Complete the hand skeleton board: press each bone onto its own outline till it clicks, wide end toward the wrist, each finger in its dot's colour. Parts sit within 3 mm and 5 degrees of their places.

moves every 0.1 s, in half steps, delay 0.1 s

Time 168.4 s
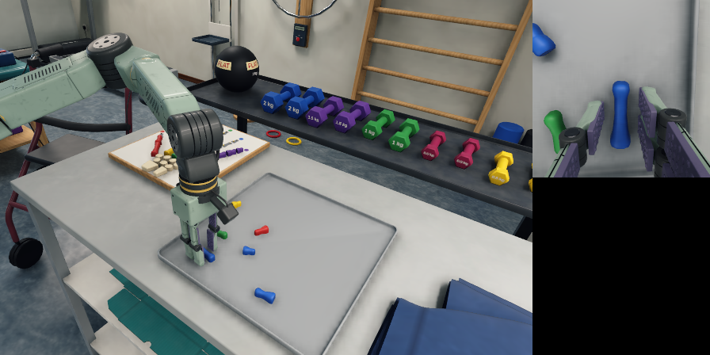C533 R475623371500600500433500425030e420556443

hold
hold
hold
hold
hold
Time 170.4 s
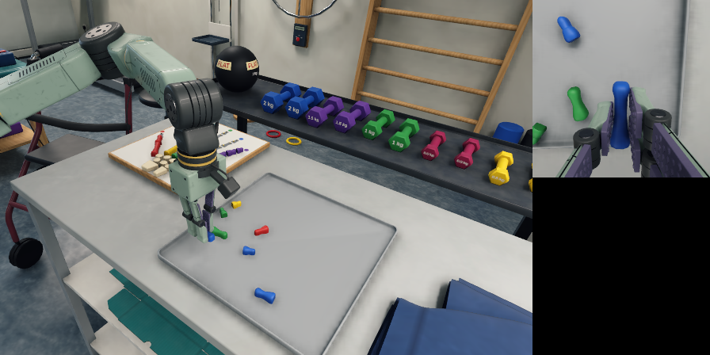C533 R474611375500600500439501421013e417551445

R496488610501450502500e446494563
R493486624501450502500
R491492631501450502500
R490496634502448499500
R491498631502448499500
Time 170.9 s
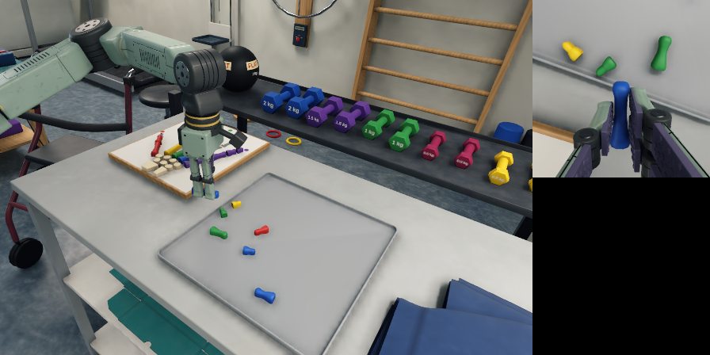C533 R473607403500600499478499402013e403551461

R492498629501450502500
R491502631501450502500
R492504629502450499500
R491506631502450499500
R492510629500450500500
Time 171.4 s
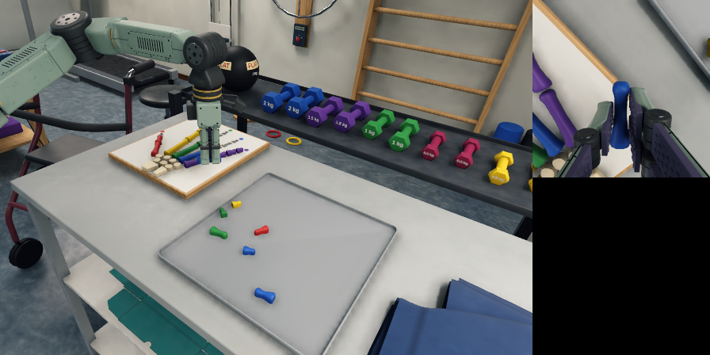C533 R470607437500600500524500403013e387551472

R493514620501448502500
R493516603503450501500
R494516576502458499500
R497518555502466499500
R498516533502478499500
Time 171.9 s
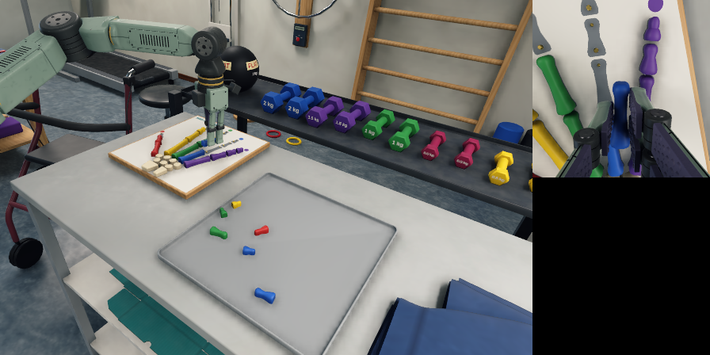C533 R468611465500600500563500422013e379552477

R500510515500488500500
R500504504
R500502500
hold
hold
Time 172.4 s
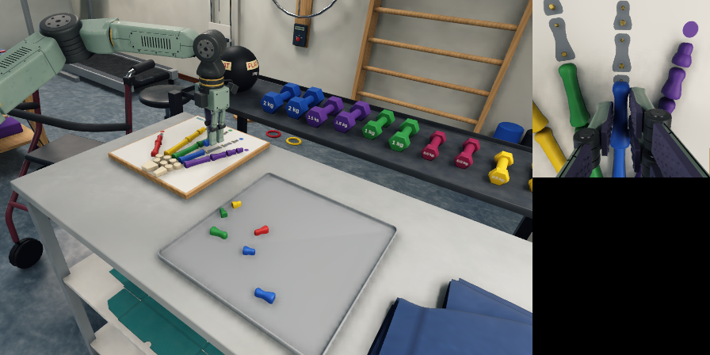C533 R468613470500600500571500430013e378553478

R500508500
R500514500
R500520500
R500516500
R500514500
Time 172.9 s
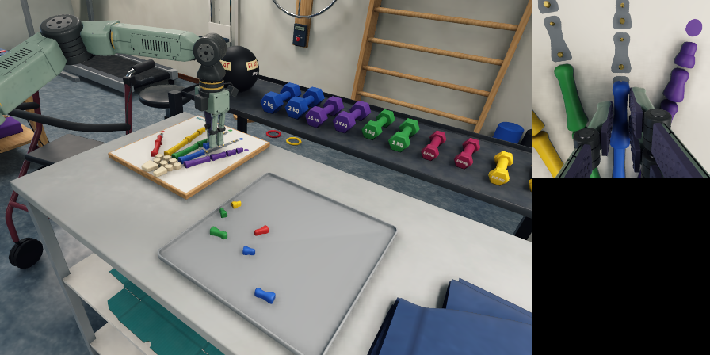C533 R468616470500600500571500430013e378554478

R500510500
R500508500
R500506500
R500506500
hold
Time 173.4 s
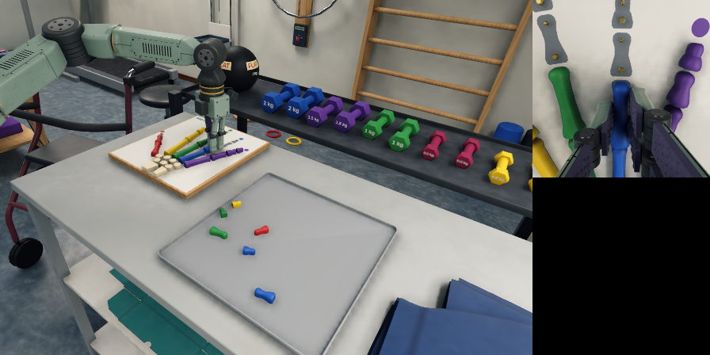C533 R468618470500600500571500430013e378555478

hold
R500502500
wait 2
R500510500
R500520500
R500526500
R500530500
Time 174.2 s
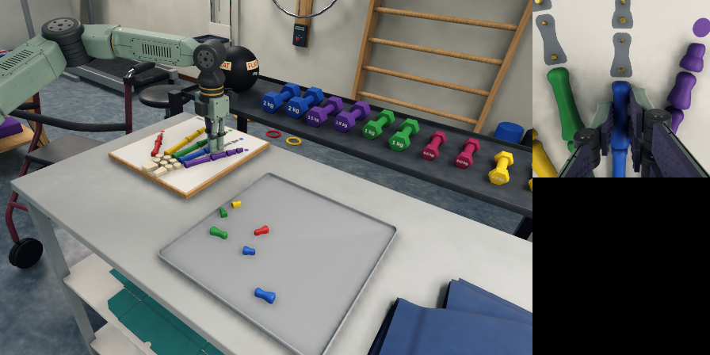C533 R468619470500600500571500430013e378556479

hold
hold
R499518498
R499508498
R499506498
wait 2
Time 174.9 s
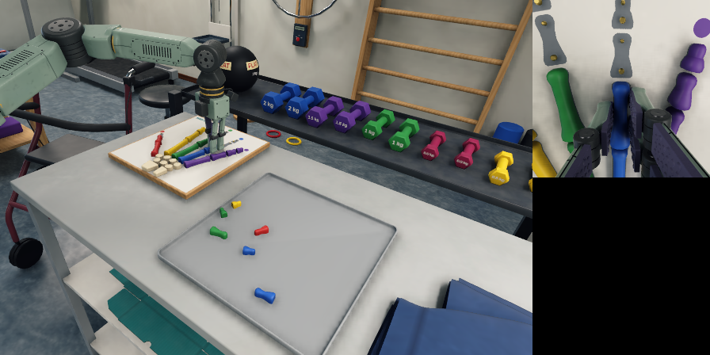C533 R468619470500600500571500430013e378556479

R500500500
hold
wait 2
R500500500500500500510
R500500500500500500505
hold
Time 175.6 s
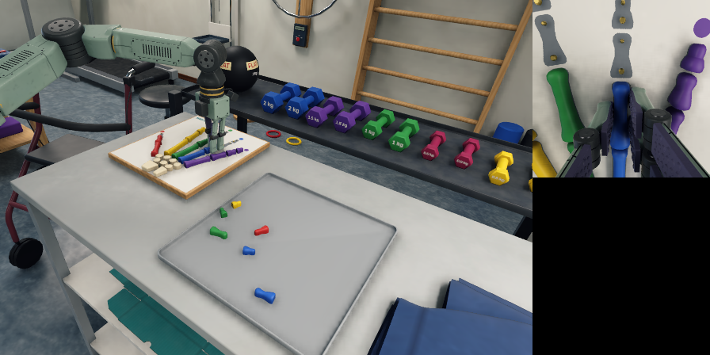C533 R468619470500600499571500429014e378556479

hold
R500498500
R500494500
R499486498502500499500
R499474498
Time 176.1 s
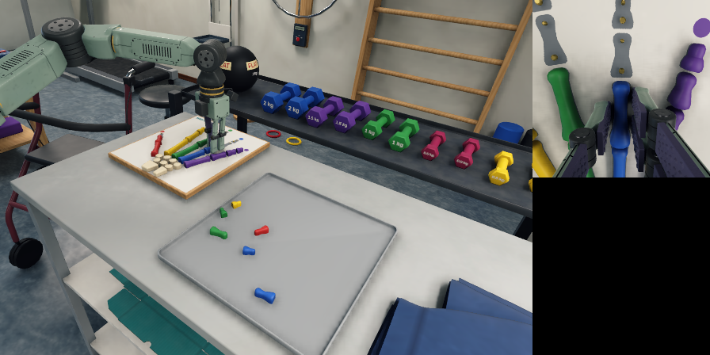C533 R468618470500600499571500429019e378556478

R503464492500500500511
R510460476
R519466451500502500500
R528472426
R537478405501504502500e553506476
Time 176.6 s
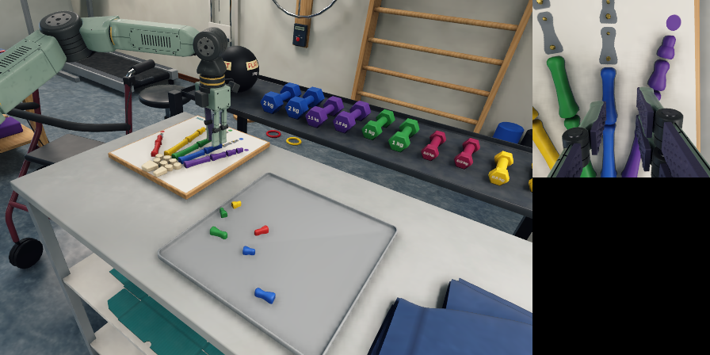C533 R470610465500600500571500429030e380551476

R539486400501504502500e559518476
R539496400500504500500
R540498397
R539502400500504500500
R540508397
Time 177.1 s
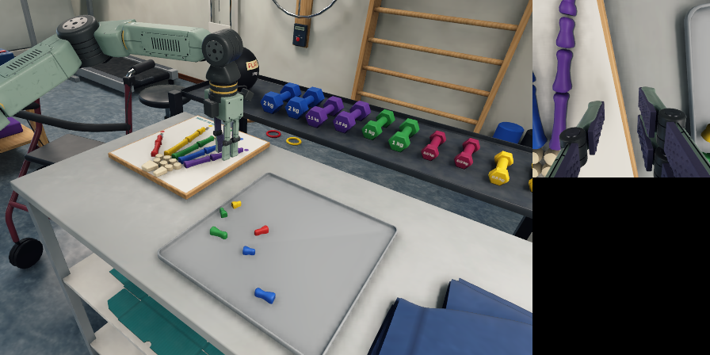C533 R479607440500600501569501427030e394552469

R538514402499504498500
R532518411499504498500
R527522428
R518524449498502501500
R512522467
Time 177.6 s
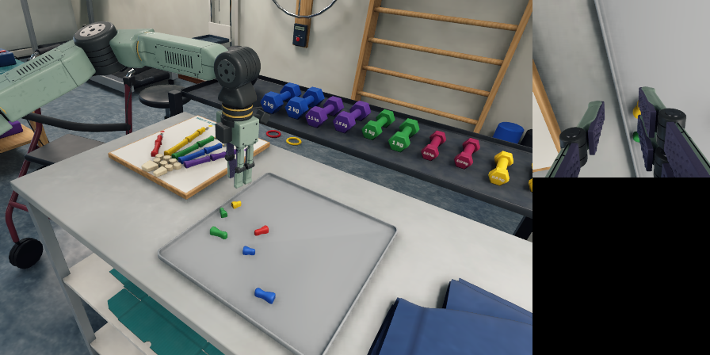C533 R489611416500600501566501425030e408554457

R507516484499502498500
R503510492
R500504500
hold
hold
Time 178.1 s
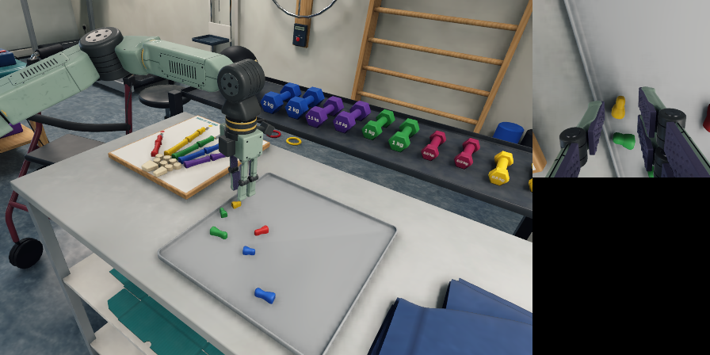C533 R490614411500600500565500424030e411555455

hold
R502512499500514500485
R502524499501528502500
R501534497501522502500
R500536500
R500528500
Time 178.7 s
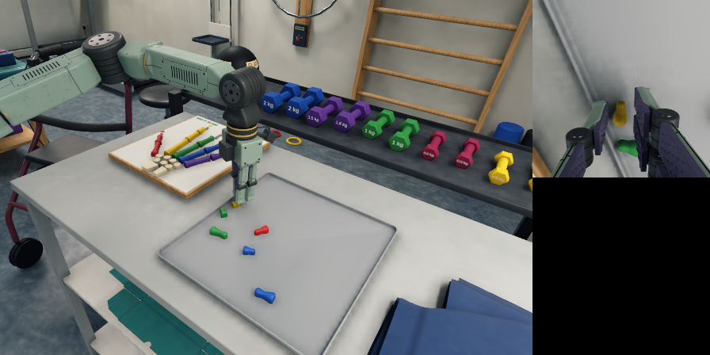C533 R491618411499600500555501416019e412558455

R500518500
hold
R500502500
hold
R500500500500500500485
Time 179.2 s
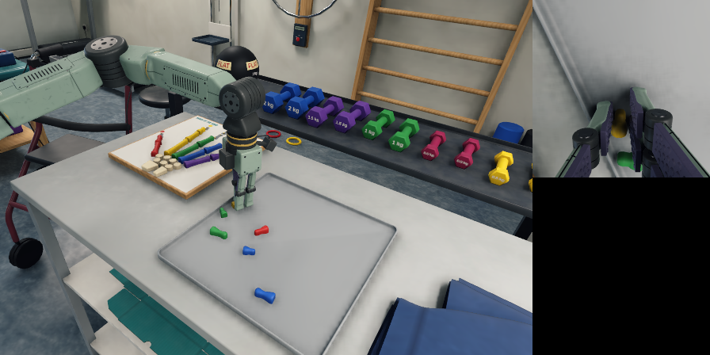C533 R491623411500600500555500416015e412560456

hold
hold
hold
hold
hold
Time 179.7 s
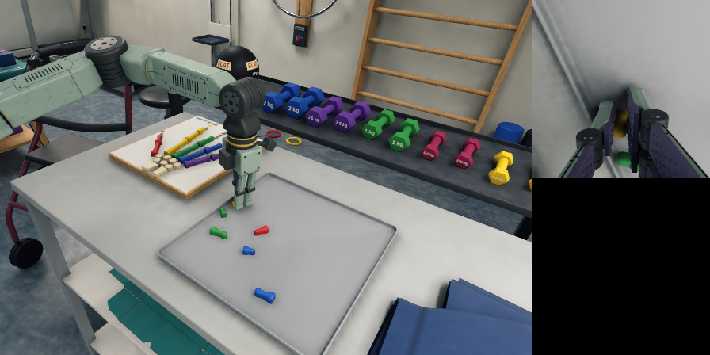C533 R491623411500600500555500416010e412560456

R500494500
R500484500
R500470500
R500458500
R500458500
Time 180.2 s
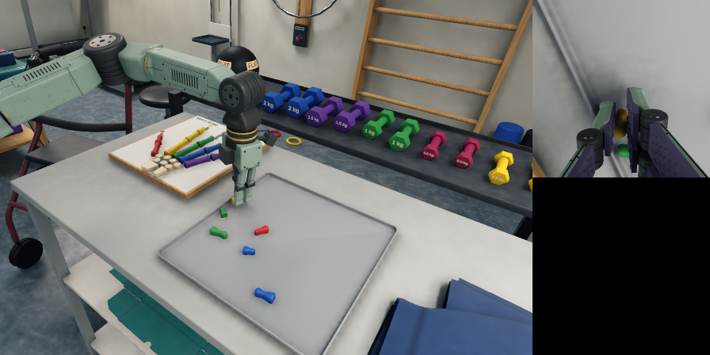C533 R491618411500600500555500416010e412558456

R500468500
R500484500
R500494500
hold
hold
R495492515500496500500
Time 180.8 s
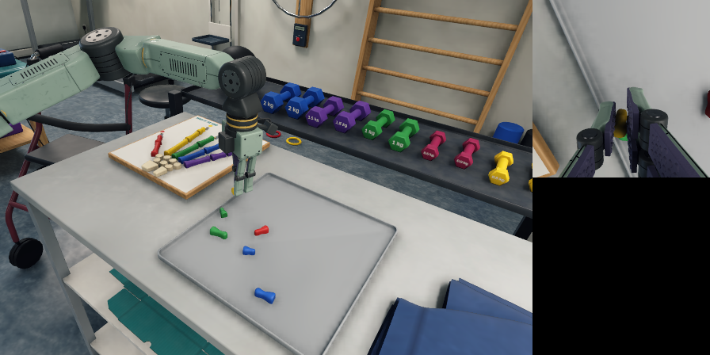C533 R490613411500600500555500416010e412555455

R490482532500492500500
R482478557499484498500
R477482575500480500500
R469488593500478500500
R465490603498478501500
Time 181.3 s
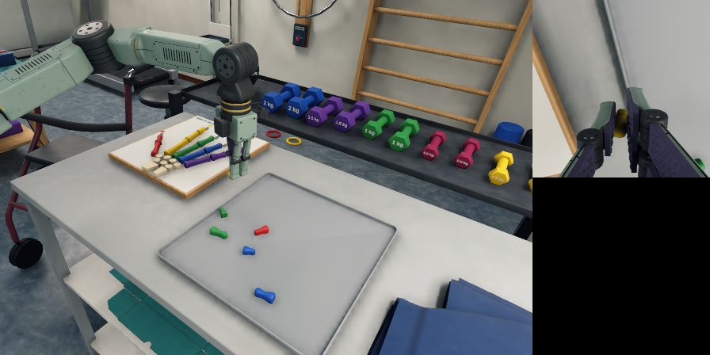C533 R486609424500600500564500423010e405553460

R463492610500476500500
R464494612501476502500
R465496610501478502500
R464498612501478502500
R464500612500478500500
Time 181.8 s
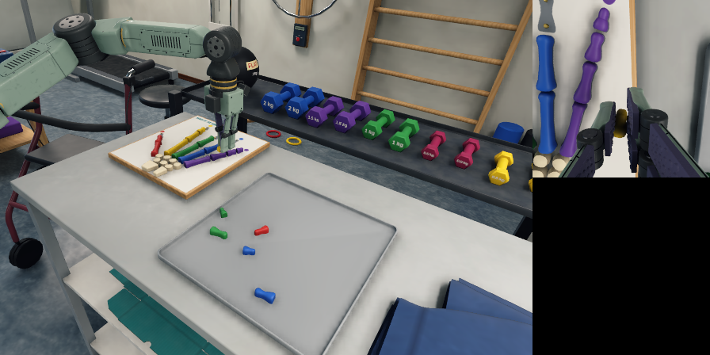C533 R477607452500600500579500438010e390552471

R464502612500478500500
R463502610500478500500
R463504608503478501500
R464508612503476501500
R465512610502476499500
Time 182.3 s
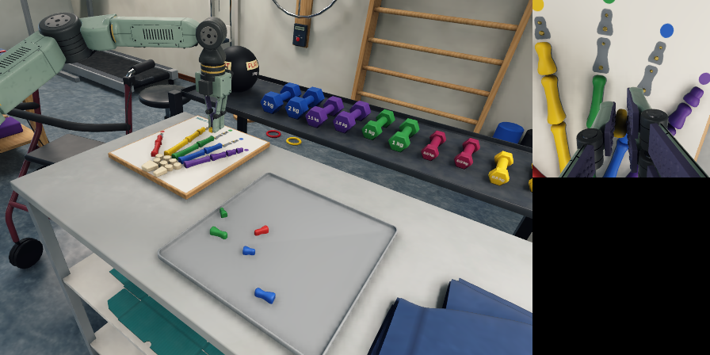C533 R467607481500600500589500455010e378553477

R467514598500478500500
R472514585500480500500
R480514567502482499500
R485516547502484499500
R491514525502490499500
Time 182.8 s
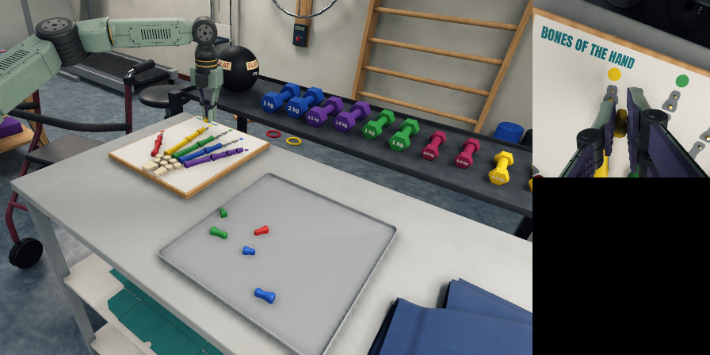C533 R460611504500600500596500473010e373556480

R496512512500494500500
hold
hold
hold
hold
hold
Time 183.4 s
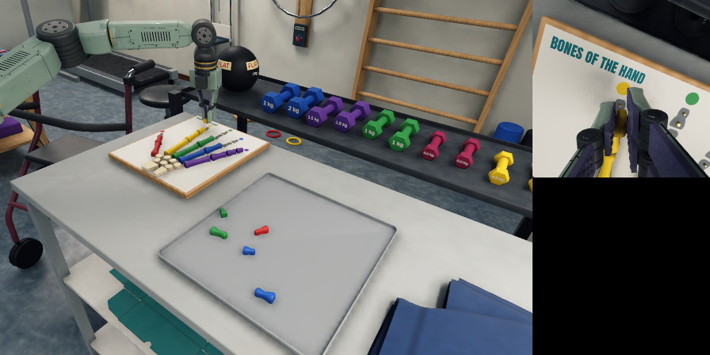C533 R459613506500600500597500477010e372557481

R498506501
R498514501
R498518501
R498518501
R500514500
R500512500
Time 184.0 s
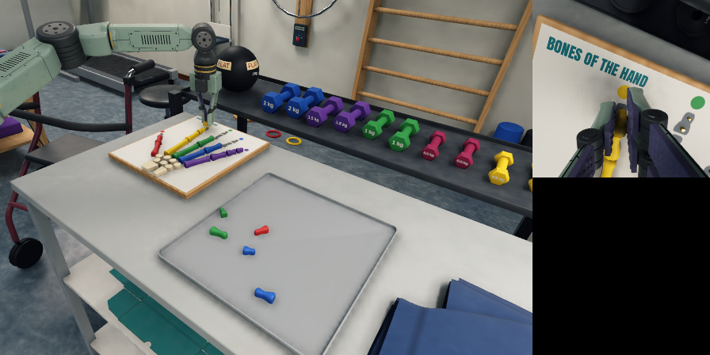C533 R459616506500600500597500477010e372559482

R500508500
R500508500
R500506500
hold
hold
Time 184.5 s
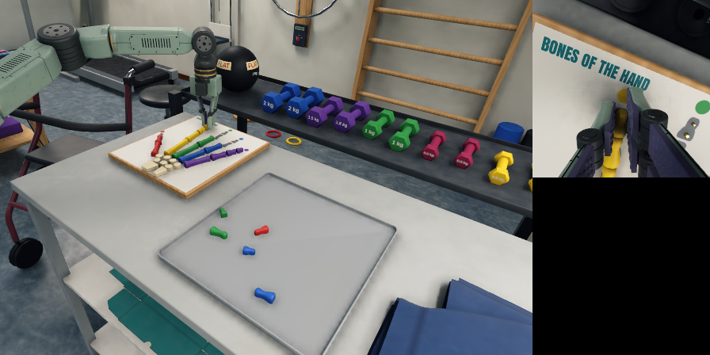C533 R459618506500600500597500477010e371560482

hold
R500510500
R500518500
R500524500
R500528500501500502500
R500528500
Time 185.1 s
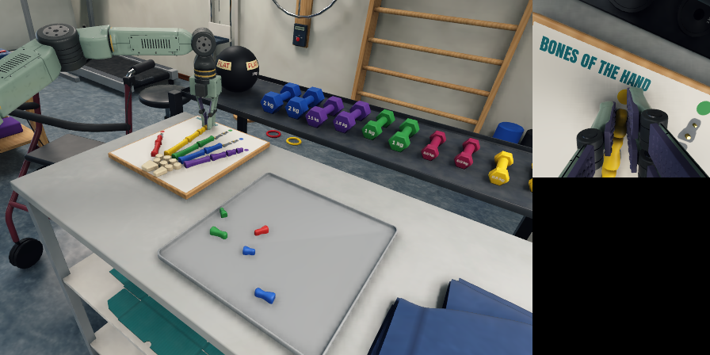C533 R458619506500600500597499477010e371560482

R500526500
R500516500
R500506500
R500504500
hold
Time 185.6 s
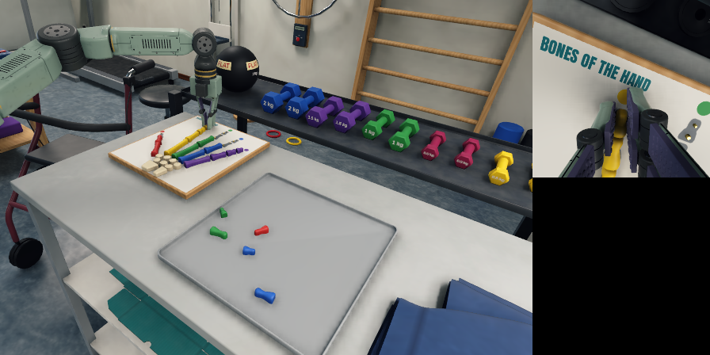C533 R459619506500600500597500477010e372560482

hold
R500504500500500500510
R500504500500500500506
hold
hold
R500500500
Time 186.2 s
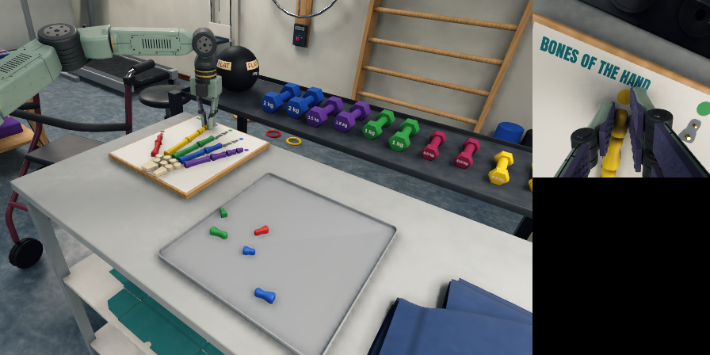C533 R459619506500600500597500477015e372560482

R500494500
R500482500
R498466501
R504462488500502500514
R512466465500506500500
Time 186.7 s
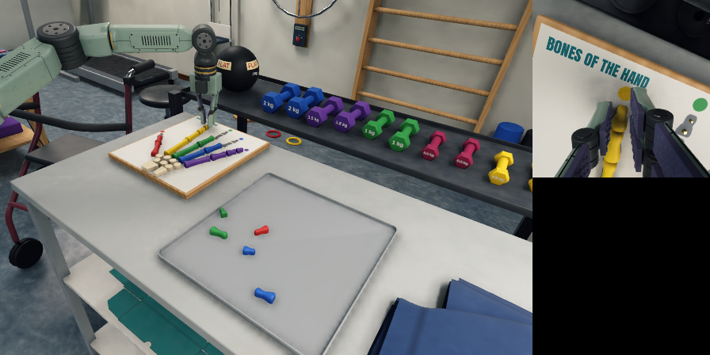C533 R458615506500600500597500477016e372558481

R523472436500514500500
R531478414500518500500
R538484398500522500500e526494489
R538488393500522500500
R538492393498522501500
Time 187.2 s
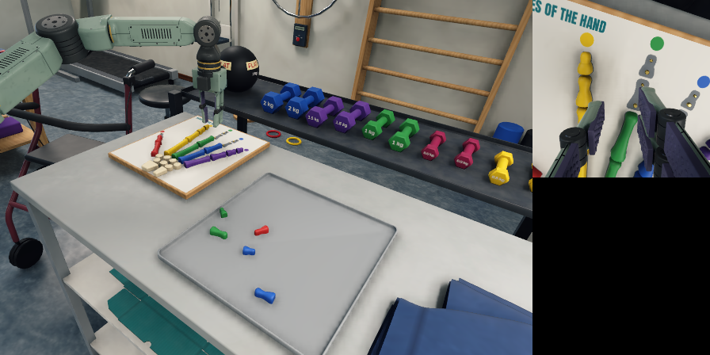C533 R465608489500600501594500465030e375554479

R539492391498522501500
R539494389500522500500
R537498392500522500500
R539500391497524499500
R540500393497522499500
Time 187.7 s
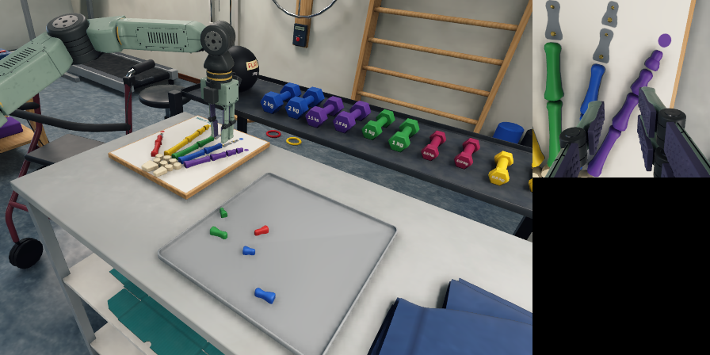C533 R475607461500600501585501447030e386552474

R538500393500522500500
R538500393500522500500
R537502392500522500500
R538502393500522500500
R539504391499522498500
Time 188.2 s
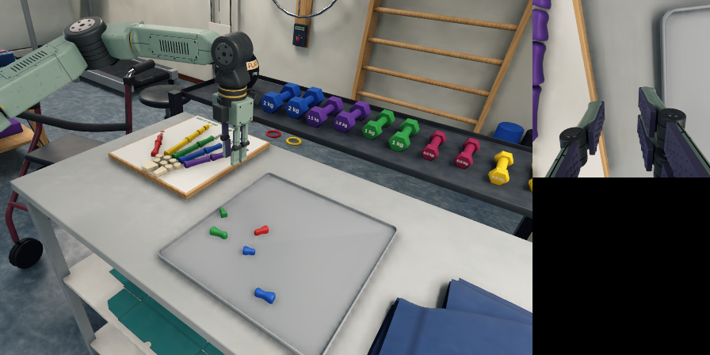C533 R485607433500600500573501431030e400552464

R538506393499522498500
R537510392499524498500
R536512394500522500500
R535514397498522501500
R534516408500522500500
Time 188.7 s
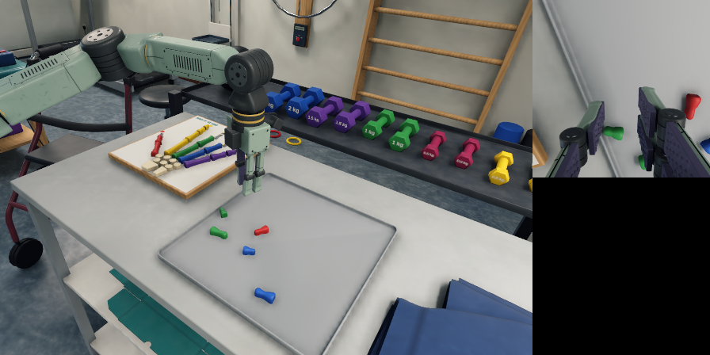C533 R495609406500600501557501418030e416554449

R527518428499520498500
R518520445499518498500
R512518467499512498500
R506514482499508498500
R502508495
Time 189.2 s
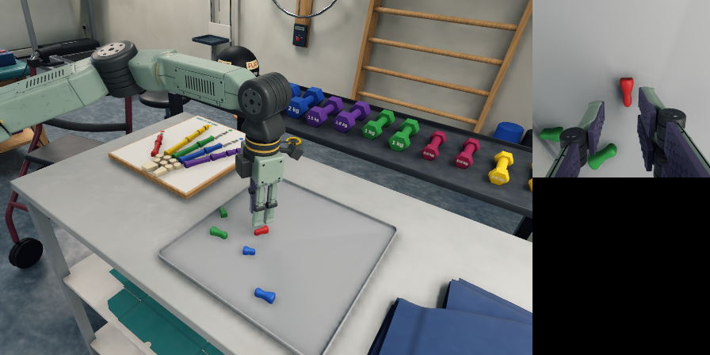C533 R501613388500600500543500410030e425558436

hold
hold
hold
R503514501500504500500
R503530501500508500500
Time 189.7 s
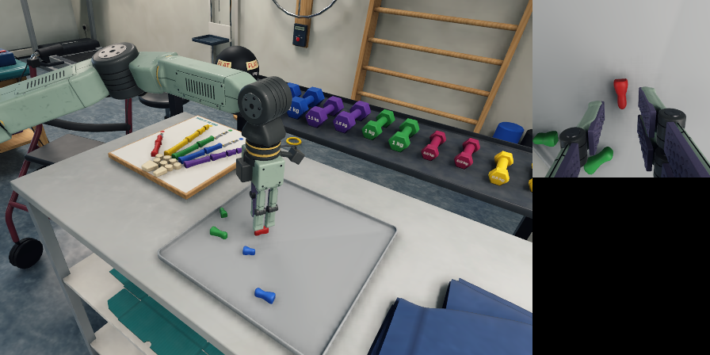C533 R502614387500600500541500409030e425559436

R501538502
R501532502
R500522500
R499512498
R500506500
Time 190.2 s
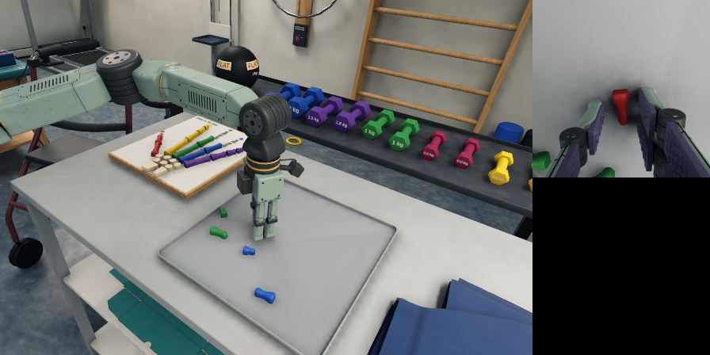C533 R502622388500600500538500408030e426562437

R500502500
hold
R500498500500500500470
hold
hold
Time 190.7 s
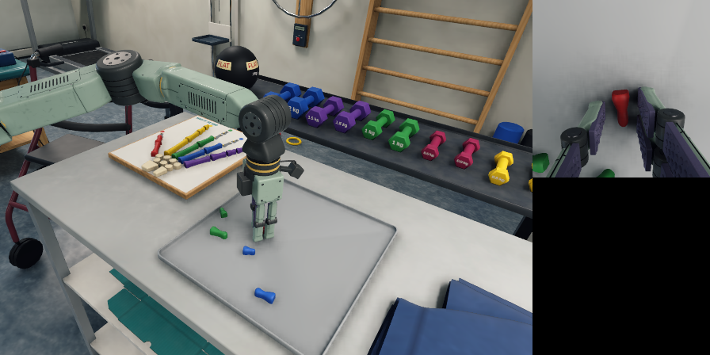C533 R502622388500600500538500408026e426563437

hold
hold
hold
hold
R500490500
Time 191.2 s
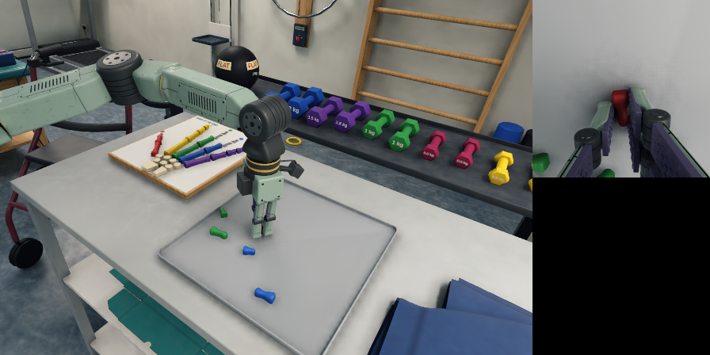C533 R502622388500600500538500408012e426563437

R500476500
R500462500
R499458498
R499464498
R500474500
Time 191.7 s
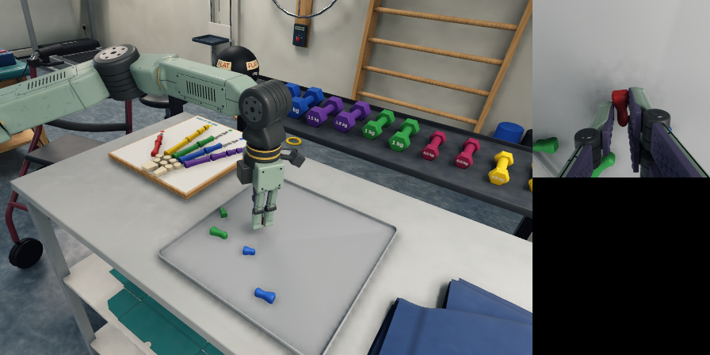C533 R502615387500600500538500408012e425560436

hold
hold
R500500500
hold
R499498503500502500500
R489490515500512500500
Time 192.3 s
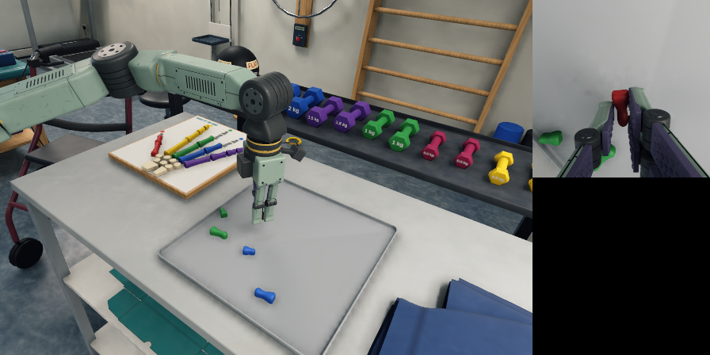C533 R502612388500600500538500408012e425558435

R476482531500522500500
R461480553500536500500
R447484571501546502500
R434486592499552503500
R423488603499554503500
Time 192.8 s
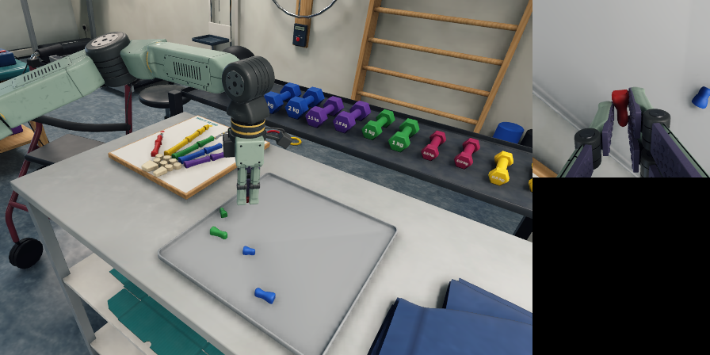C533 R493609400501600500511500401012e418556446

R419492609499554503500
R421494606501554502500
R421496606501554502500
R421498606501552502500
R418500610499554503500e402524566
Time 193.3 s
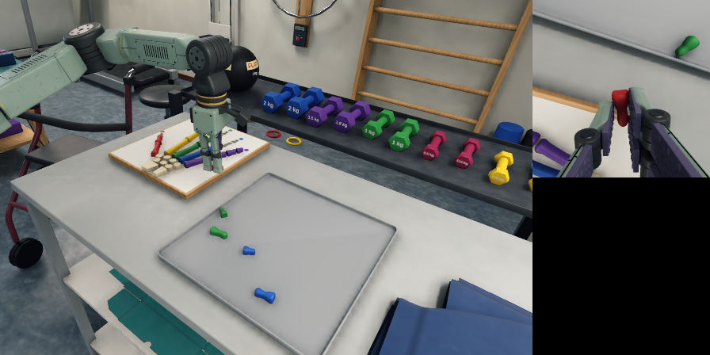C533 R472607427501600500463501407012e396556469

R421500608499552503500e404528557
R419502609501554502500e401528549
R419502609501554502500
R419504609501554502500e393502529
R421506608501552502500e395494519
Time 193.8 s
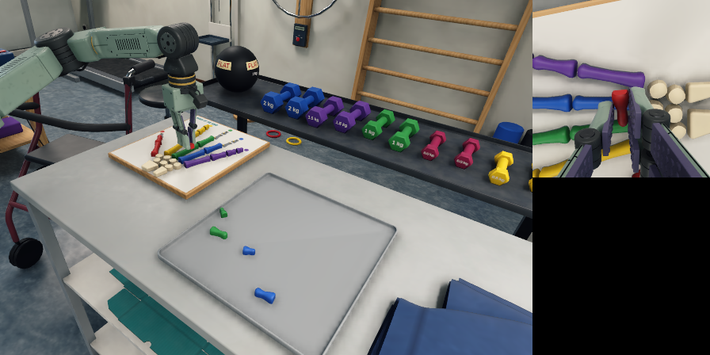C533 R451607454501600500425500434012e370562483

R419506609501552502500
R422510606500552500500e406508508
R430514594500552500500e416496500
R437514584501552502500
R451514566501546502500
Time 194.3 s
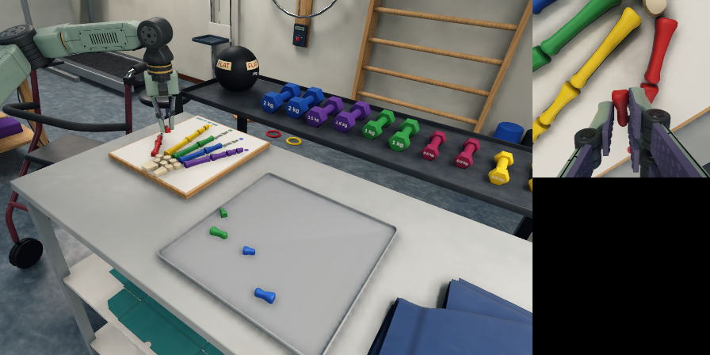C533 R432609480500600499403500475012e344562486

R464516549500538500500
R479514528502524499500
R490510513503512501500
R499506503501506502500
hold
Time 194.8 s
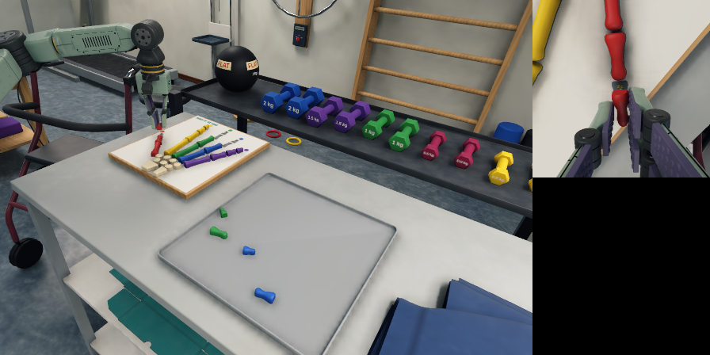C533 R425612489500600500400500499012e336566486

R500500500500500500500
hold
R500502500
R502510499
R501518497500498500500
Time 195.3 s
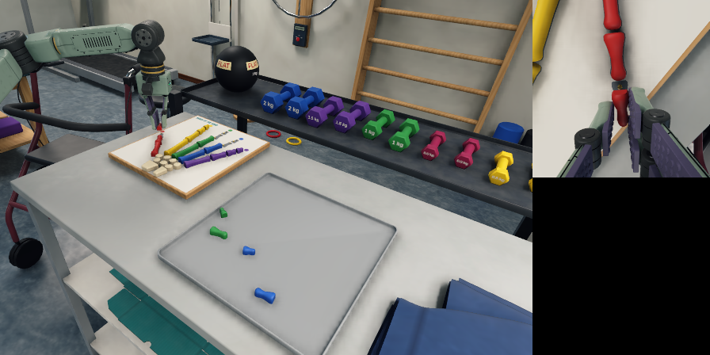C533 R425613490500600500400500500012e336566486

R501520497
R499518498
R500514500
R500512500
R500508500
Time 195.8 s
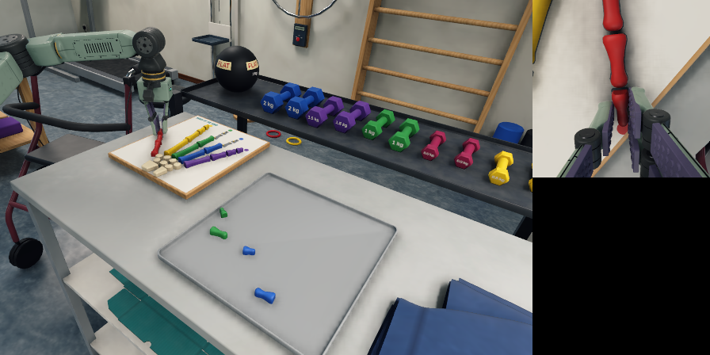C533 R425617489500600500400500499012e336568487

R500506500
R498504501
R500504500
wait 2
R500514500
R500522500
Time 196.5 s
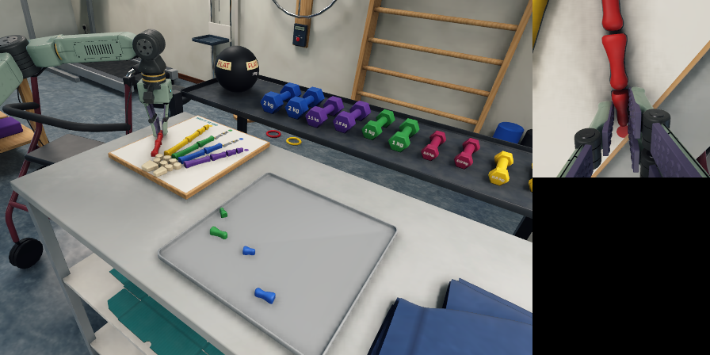C533 R425618489500600500400500499012e336569487

R500528500
R499530503
R499532503
R501530502
R500520500
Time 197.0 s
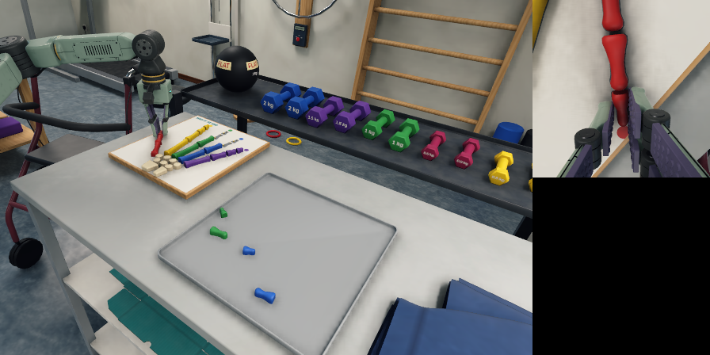C533 R425619489500600500400500499012e335570487

R500510500
R500508500
hold
hold
R500500500500500500500
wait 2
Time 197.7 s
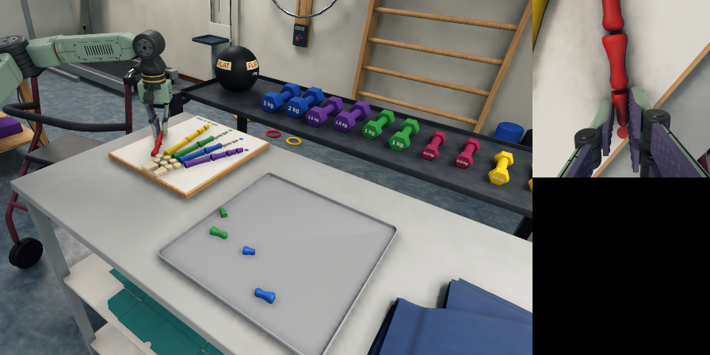C533 R425619489500600500400500499012e335569487

hold
R500500500500500500510
R500500500500500500506
hold
hold
hold
